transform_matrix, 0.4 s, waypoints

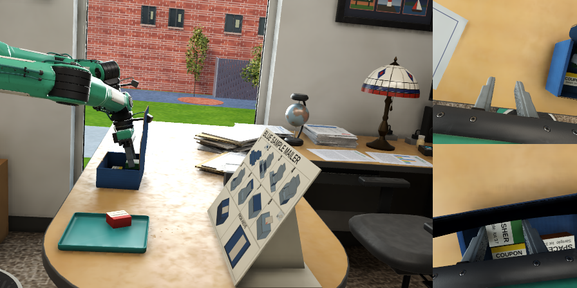R 645 43 53, 26 -2 -97, -9 -100 0, 54. L 593 250 142, 26 -3 -96, -10 -99 0, 32. Base. Camera 628 -1559 502, 19 96 -22, 98 -17 9
right matrix: 0.962 -0.094 0.257 0.645 -0.091 -0.996 -0.024 0.043 0.258 0.000 -0.966 0.053; gripper: 0.054
left matrix: 0.960 -0.102 0.262 0.593 -0.099 -0.995 -0.026 0.250 0.263 -0.001 -0.965 0.142; gripper: 0.032
base: 0.000 0.000 0.000

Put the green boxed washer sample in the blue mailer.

right matrix: 0.961 -0.094 0.260 0.644 -0.091 -0.996 -0.023 0.044 0.261 -0.001 -0.965 0.021; gripper: 0.044
left matrix: 0.960 -0.102 0.262 0.592 -0.099 -0.995 -0.025 0.250 0.263 -0.002 -0.965 0.142
